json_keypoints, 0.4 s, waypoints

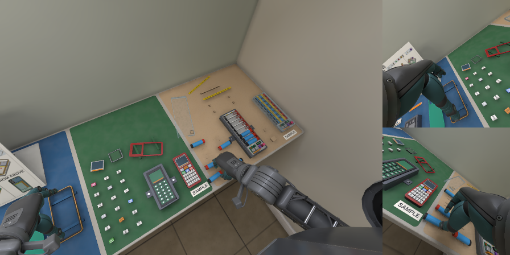R 255 -166 870, 4 0 -100, 100 3 4, 14, tips 15 26 124, 15 67 125, 6 43 74, -10 40 66. L 367 313 980, 0 1 -100, -100 0 0, 96, tips 15 12 123, 21 -106 124, 4 -106 125, -13 -107 122. Base. Camera 184 50 1499, 39 -30 -87, -51 -86 7
{"right": {"points": [250.4, -166.6, 989.8, 238.3, -166.6, 869.2, 272.1, -165.6, 870.5], "thumb": [15.2, 26.2, 124.4], "index": [15.5, 67.0, 125.2], "middle": [6.4, 43.3, 74.0], "ring": [-9.9, 40.0, 66.0]}, "left": {"points": [367.2, 312.1, 1100.4, 309.3, 313.1, 980.3, 425.3, 313.0, 980.5], "thumb": [15.0, 12.0, 123.1], "index": [21.1, -105.6, 124.2], "middle": [4.0, -106.2, 125.3], "ring": [-12.6, -106.9, 121.5]}, "base": [0.0, 0.0, 0.000]}

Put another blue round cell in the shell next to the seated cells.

{"right": {"points": [245.1, -152.6, 977.8, 233.0, -152.4, 857.2, 266.6, -151.3, 858.5], "index": [15.6, 66.8, 125.0], "middle": [6.4, 43.3, 74.2], "ring": [-9.9, 40.0, 66.2]}, "left": {"points": [367.8, 312.4, 1100.0, 309.8, 312.4, 980.0, 425.8, 312.4, 980.0]}, "base": [0.0, -0.6, 0.000]}
